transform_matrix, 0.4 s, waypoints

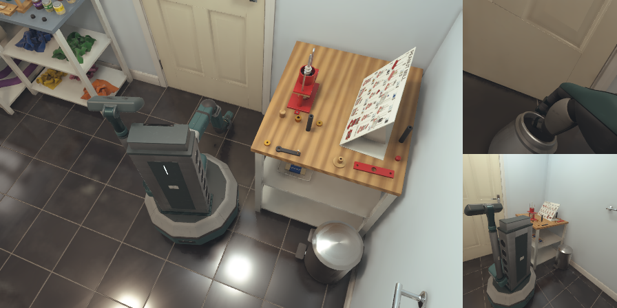R 671 -159 42, 47 8 -88, 76 -54 36, 0, tips 14 41 123, 20 52 125, 5 52 125. Base. Camera -856 -416 2125, 50 9 -86, 7 -100 -6
matrix: 0.439 0.763 0.474 0.671 0.840 -0.536 0.084 -0.159 0.318 0.361 -0.877 0.042; gripper: 0.000; thumb: 0.014 0.041 0.123; index: 0.020 0.052 0.125; middle: 0.005 0.052 0.125
base: 0.000 0.000 0.000

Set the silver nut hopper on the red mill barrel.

matrix: 0.441 0.764 0.471 0.670 0.839 -0.537 0.085 -0.159 0.318 0.358 -0.878 0.073; thumb: 0.019 0.067 0.110; index: 0.020 0.036 0.118; middle: 0.005 0.037 0.116
